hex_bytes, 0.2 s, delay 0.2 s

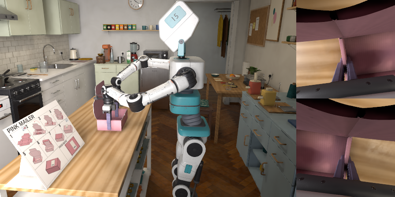R -234 615 1687, -1 100 0, 8 0 100, 9. L -253 615 1448, 0 100 0, 8 0 100, 9. Base. Camera 640, 0 28 96, 100 0 0

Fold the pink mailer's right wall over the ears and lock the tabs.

8038057FF800800800B80800800800800800800B89800800800
